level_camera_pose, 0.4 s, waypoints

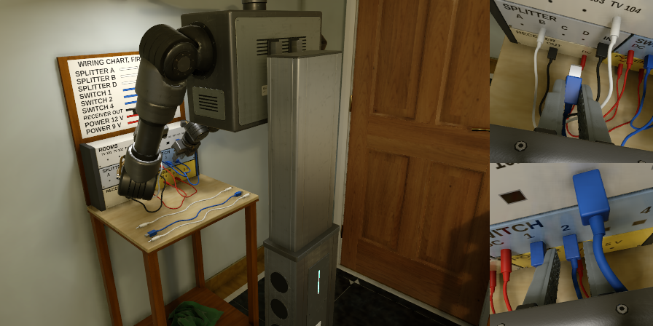R -307 520 1499, -51 71 49, 69 0 72, 27. L -382 416 1292, -41 82 40, 69 0 72, 15. Base. Camera 656, -1 35 94, 100 3 0
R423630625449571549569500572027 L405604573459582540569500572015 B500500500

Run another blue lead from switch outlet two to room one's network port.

R436609615450571549571501570027 L420604594463586536570500572000
